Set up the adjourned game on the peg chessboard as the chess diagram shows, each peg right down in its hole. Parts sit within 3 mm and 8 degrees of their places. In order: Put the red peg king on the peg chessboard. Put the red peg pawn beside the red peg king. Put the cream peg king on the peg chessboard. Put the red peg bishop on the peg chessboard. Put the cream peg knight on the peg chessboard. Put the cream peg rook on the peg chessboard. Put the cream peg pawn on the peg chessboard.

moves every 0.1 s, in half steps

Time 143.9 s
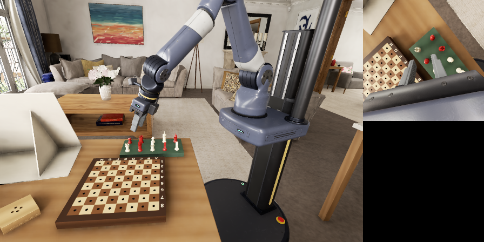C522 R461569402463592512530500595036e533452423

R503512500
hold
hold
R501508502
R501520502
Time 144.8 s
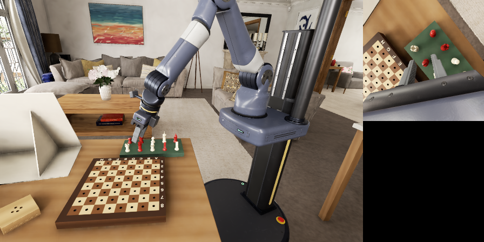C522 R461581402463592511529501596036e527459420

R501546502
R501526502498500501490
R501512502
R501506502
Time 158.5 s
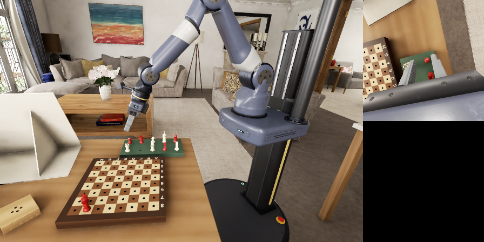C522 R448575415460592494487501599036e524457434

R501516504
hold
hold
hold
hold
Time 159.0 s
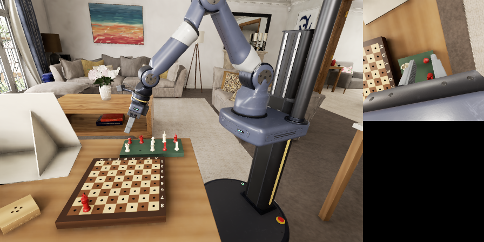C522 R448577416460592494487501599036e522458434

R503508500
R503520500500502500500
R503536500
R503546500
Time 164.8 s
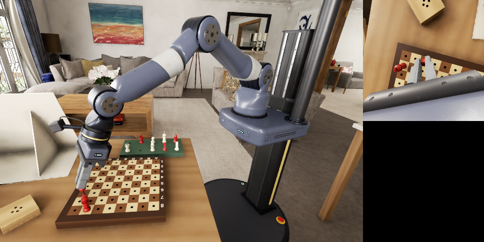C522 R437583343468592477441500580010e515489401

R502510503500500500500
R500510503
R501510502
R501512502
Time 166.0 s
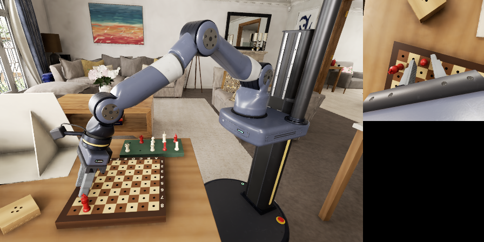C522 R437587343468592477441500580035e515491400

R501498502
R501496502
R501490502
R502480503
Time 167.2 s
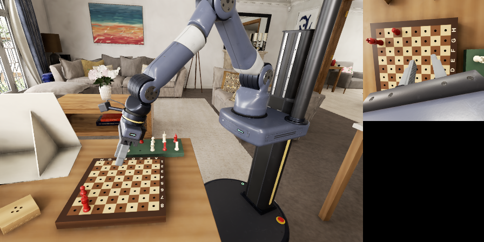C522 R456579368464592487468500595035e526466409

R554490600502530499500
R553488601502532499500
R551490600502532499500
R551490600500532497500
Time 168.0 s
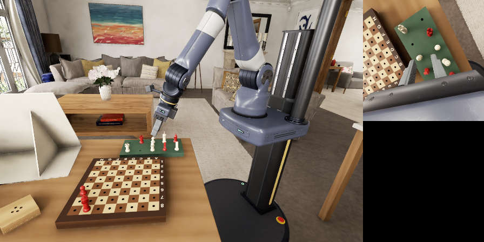C522 R479575410464593505516501599035e538448426

R534498575502528499500
R525504557500522500500
R516510536500514500500
R509514518502506499500
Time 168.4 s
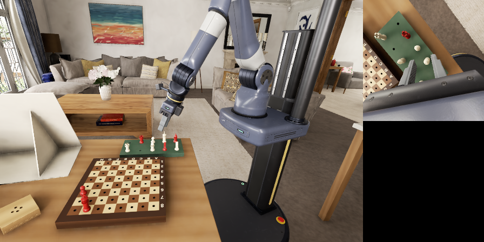C522 R483576420465593510529501596035e539446430

hold
R500502503500502500500
hold
hold
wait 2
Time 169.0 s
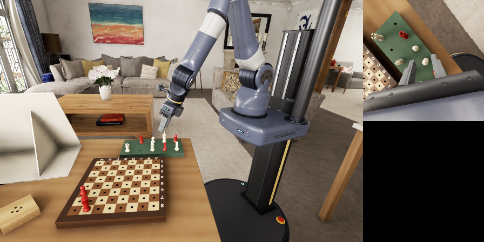C522 R483577421466593511530500595035e538447430

R500500500
hold
R500500500
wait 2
R501508502
R501522502499498498500
R501538502
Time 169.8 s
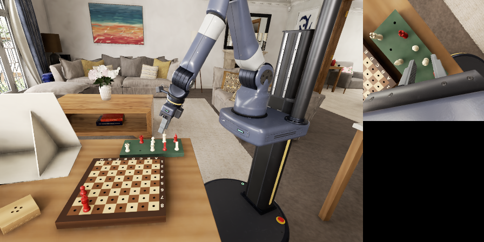C522 R483579420466593511530500595035e536448429

R501548502
R502542499
R503528500500500500490
R501516502
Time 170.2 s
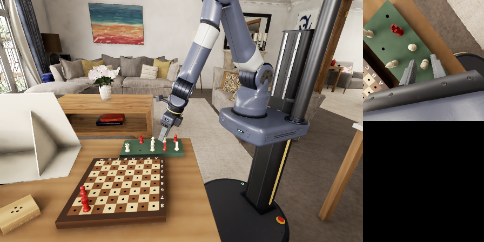C522 R483588420466594510530500596034e530454426

hold
R501502502
R501500502
R501500502500500500474
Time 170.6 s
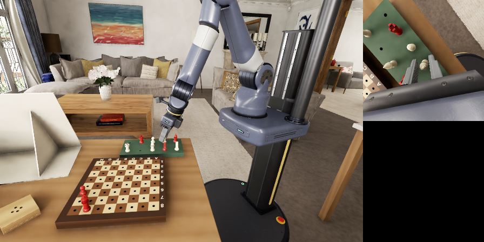C522 R483589420466594510530500596025e529455426

hold
hold
hold
R501494502
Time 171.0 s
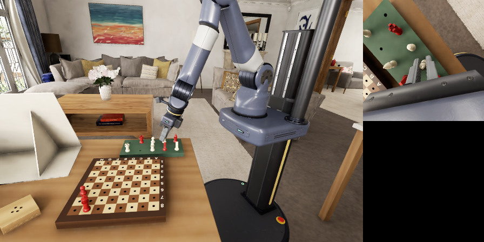C522 R483589420466594510530500596014e529455426

R501484502
R501474502
R500466500
R500472500
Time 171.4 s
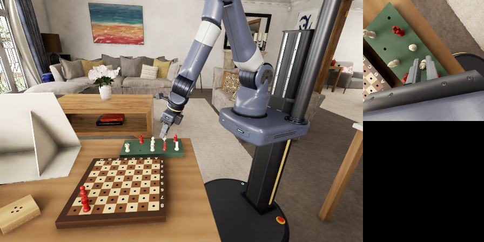C522 R483586420466594510530500596014e532451428

hold
hold
hold
R500490500
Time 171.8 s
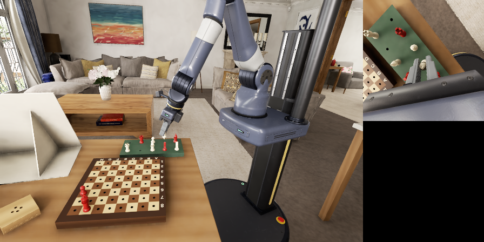C522 R483583420466594510530500596014e534450428

R499480498498498501500
R492474493498492501500
R483474488500484500500
R474480480500476500500
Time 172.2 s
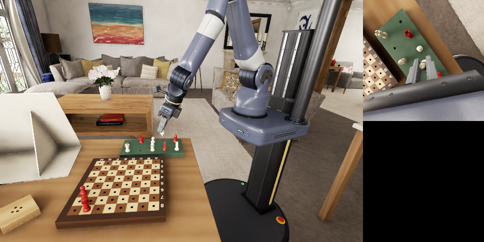C522 R481578418465593507521501598014e537448430

R467490475500470500500
R464498470500468500500
R461500467500466500500
R461500464500462500500
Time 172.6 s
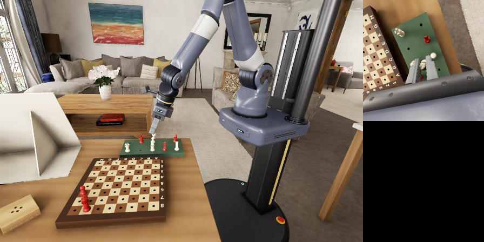C522 R472577411465594499497500600014e534450430

R464500465498462501500
R463500463498462501500
R464500465500462500500
R464498465500462500500
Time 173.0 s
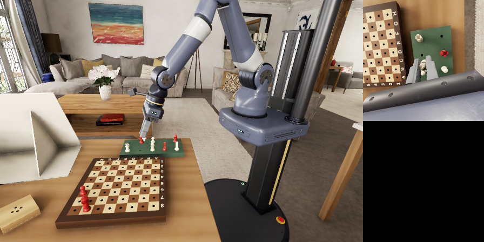C522 R464577403466593489469500595014e530453429

R467498465500462500500
R469498464498464501500
R469498464498462501500
R469496464498462501500
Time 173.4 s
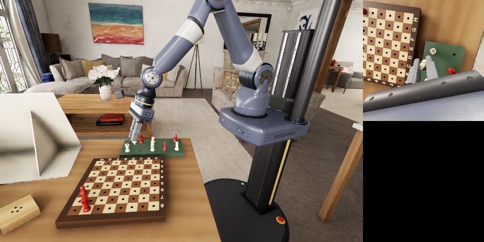C522 R457577396470593480444500583014e525457428

R469496464500462500500
R469496464501464502500
R470496462498464501500
R470494462498462501500
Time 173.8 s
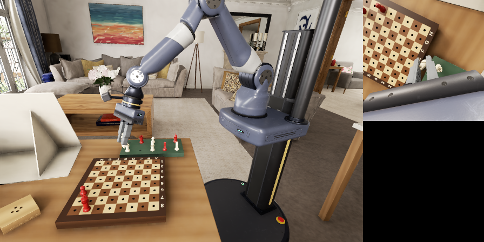C522 R451577388476593474426500567014e521462426

R469492464500462500500
R471492464500464500500
R473492466498466501500
R476498470498472501500
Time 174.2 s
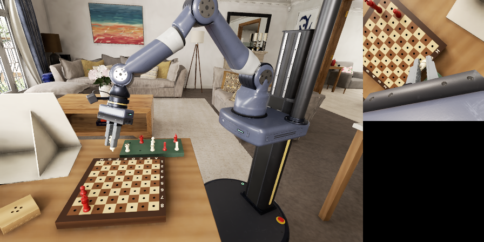C522 R443575379485593468409500542014e516469424

R479508476498476501500
R486522483500482500500
R493532491500490500500
R498530497498496501500
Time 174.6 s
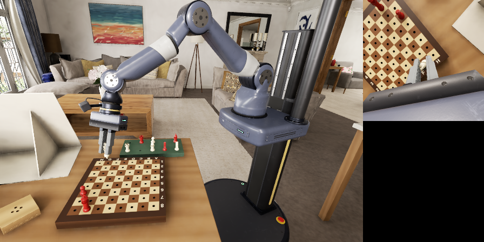C522 R440580376488593466405500532014e511476422

R500522500
R501510502
R501502502
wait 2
R502502503503500500500
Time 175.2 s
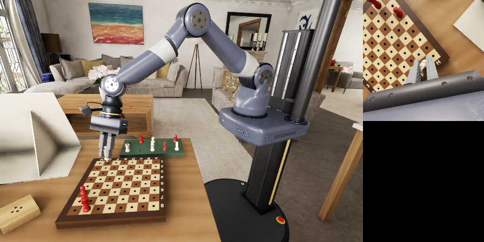C522 R440583376488593466405499531014e510478421

R502504503
R501506502503500500500
R501508502
R501510502
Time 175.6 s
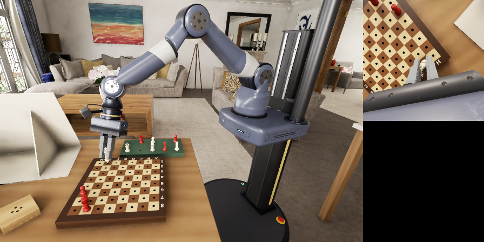C522 R440585376488594468405499531014e510479421

R501512502
R500512503
R500510503
hold
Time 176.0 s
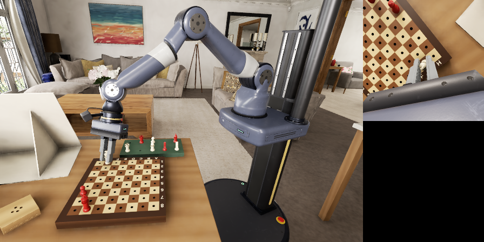C522 R440588376488594467405499531014e509480421

hold
R501502502500500500522
hold
hold
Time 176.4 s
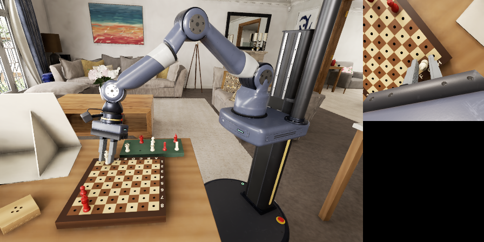C522 R440588376488594467405499531029e509481421

R501496502
hold
R501490502
R501480502
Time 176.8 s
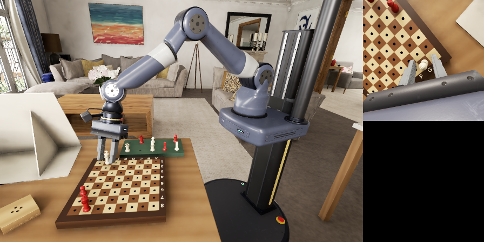C522 R440587376488594467405499531036e509480421

R501464502
R502454503
R506454511
R510464523500502500500
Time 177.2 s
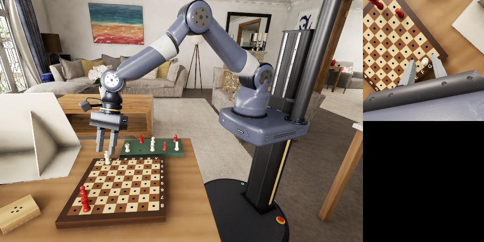C522 R441579377488594467405499531036e512475422

R521474539500506500500
R535482557500508500500
R555492569500508500500
R572498571500508500500
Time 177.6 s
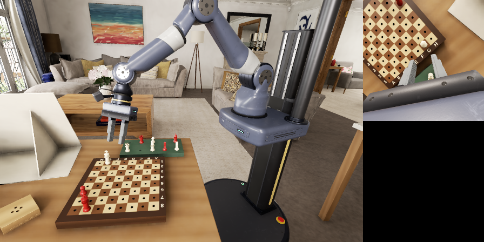C522 R448575388486594468407499536036e517465428

R581502566500508500500
R586506560500510500500
R590506559500510497500
R589504557500508497500
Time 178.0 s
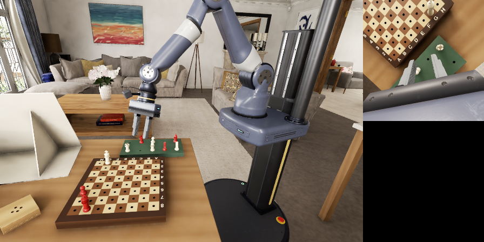C522 R464576400484594468409499542036e526455434

R587504558500508500500
R587504558500508500500
R584500554502508499500
R580500552502508499500
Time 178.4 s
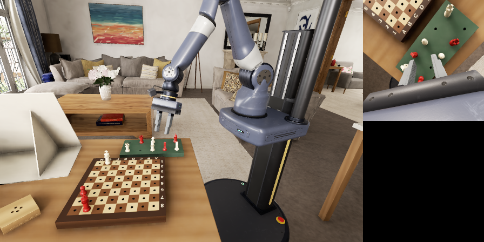C522 R485577413482594470412499548036e534447440

R565504543499506498500
R549508535499504498500
R529512520502502499500
R513514510
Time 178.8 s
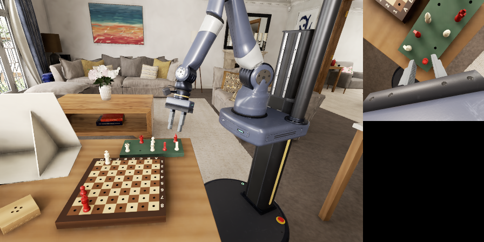C522 R496578420482594470414500551036e537445443

R504510502
hold
hold
hold
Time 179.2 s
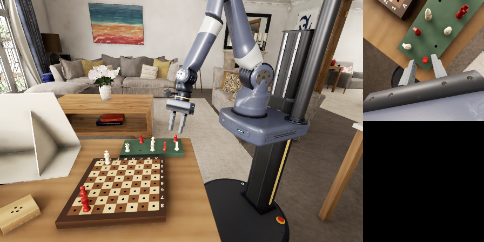C522 R497580421482594471414500551036e536446443

R501506502
R501516502500502500500
R501530502
R501536502
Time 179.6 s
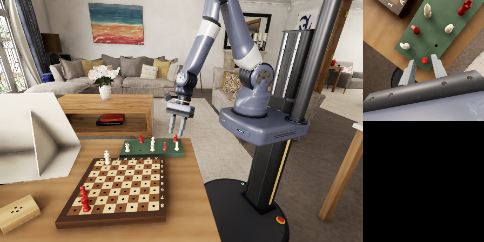C522 R497585421482594471415500552036e533448442

R501530502
R501520502501502502490
R501512502
R501508502500500500500
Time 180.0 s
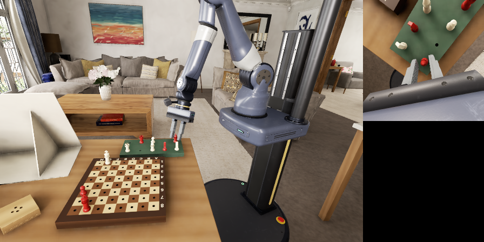C522 R497589421481594471415499553026e528452441

hold
hold
R500498500500500500474
hold
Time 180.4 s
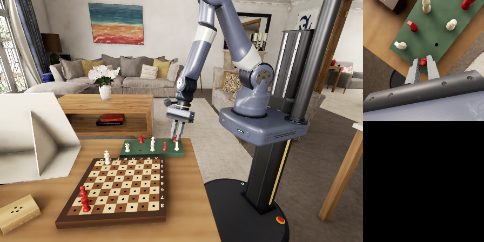C522 R497589421482594471415499552014e527452441

hold
hold
R501498502
R503488500
R502478499
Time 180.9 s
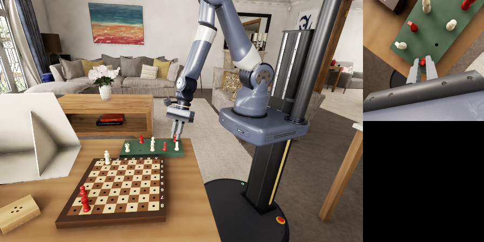C522 R497589421482594471415499553013e528451441

R500472500
R501470502
R502480503
R501492502
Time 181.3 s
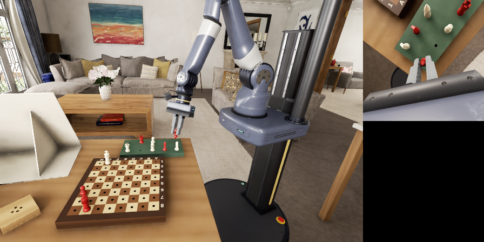C522 R497583421481594471415499553013e534447442

hold
hold
R500490500
R500480497
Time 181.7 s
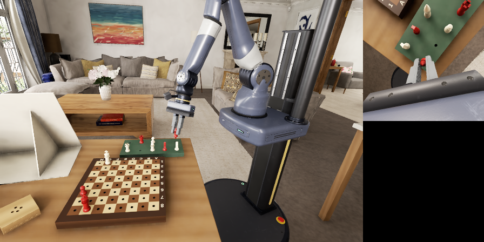C522 R497582421482594471415499553013e534447442

R497472487
R492470473500502500500
R481476451500506500500
R475488433500506500500
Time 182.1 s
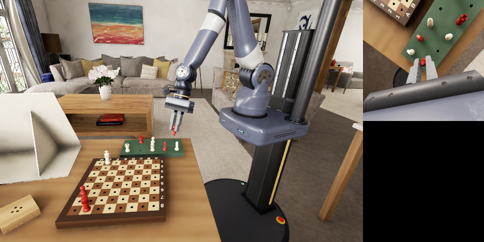C522 R495577417481594472416499554013e539444440

R469492412500508500500
R466490399500510500500
R465490395498508501500
R467492394497508500500
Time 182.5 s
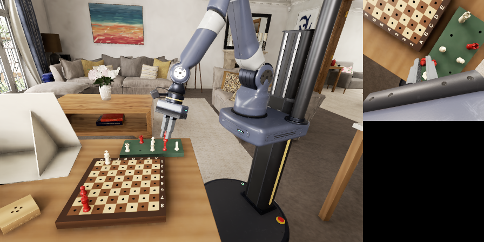C522 R487575394479594473419499559013e538447429

R467494394499510498500
R469496394500510500500
R471500393498510501500
R469500394498508501500
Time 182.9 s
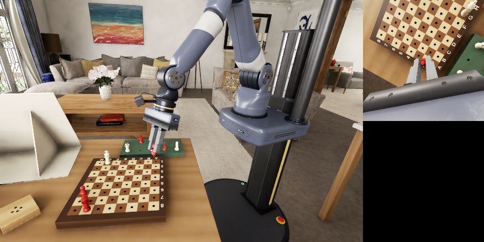C522 R480574370478594475424499564013e536453416

R469500394498508501500
R475500397498510501500
R478504408497508500500
R480512424499506498500
